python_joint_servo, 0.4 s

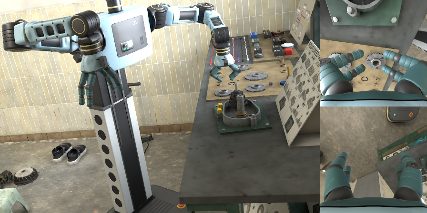R joints 7 108 2 106 -70 94 106, 388 -438 314, 0 0 -100, 0 100 0, 112, tips 19 -66 131, 19 66 131, -19 66 131, -19 -66 131. L joints 70 71 -86 119 -104 80 -94, 401 276 99, 1 0 -100, -80 -60 -1, 34, tips 19 25 109, 19 -25 110, -19 -26 110, -19 25 110. Torso joints 778. Base. Camera 1254 -1115 677, -63 68 -37, 76 62 -16
right.servo_j([0.123, 1.891, 0.035, 1.851, -1.217, 1.634, 1.848])
right.gripper.move(0.112)
right.move_thumb(0.019, -0.066, 0.131)
right.move_index(0.019, 0.066, 0.131)
right.move_middle(-0.019, 0.066, 0.131)
right.move_ring(-0.019, -0.066, 0.131)
left.servo_j([1.223, 1.233, -1.504, 2.078, -1.807, 1.389, -1.637])
left.gripper.move(0.034)
left.move_thumb(0.019, 0.025, 0.109)
left.move_index(0.019, -0.025, 0.110)
left.move_middle(-0.019, -0.026, 0.110)
left.move_ring(-0.019, 0.025, 0.110)
torso.move(0.778)
base.move(0.000, 0.000, 0.000)

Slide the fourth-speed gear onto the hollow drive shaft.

right.servo_j([0.114, 1.893, 0.041, 1.848, -1.217, 1.632, 1.847])
left.servo_j([1.078, 1.448, -1.588, 2.136, -1.911, 1.181, -1.742])
left.gripper.move(0.035)
left.move_thumb(0.019, 0.026, 0.110)
left.move_index(0.019, -0.026, 0.110)
left.move_middle(-0.019, -0.025, 0.110)
